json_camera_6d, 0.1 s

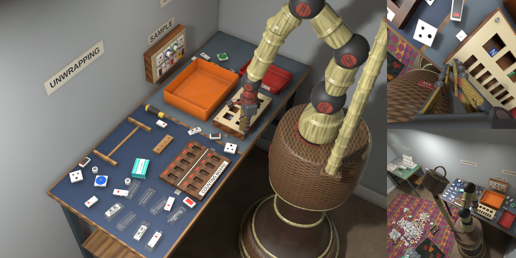R 229 -5 1887, 0 66 75, -22 -73 65, 7. Base. Camera 1474, 0 -66 -75
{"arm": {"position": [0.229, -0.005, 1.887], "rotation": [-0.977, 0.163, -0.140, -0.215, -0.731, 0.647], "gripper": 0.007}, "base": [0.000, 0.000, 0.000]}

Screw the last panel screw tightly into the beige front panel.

{"arm": {"position": [0.228, -0.004, 1.886], "rotation": [-0.993, -0.082, 0.079, 0.114, -0.745, 0.658], "gripper": 0.000}, "base": [0.000, 0.000, 0.000]}
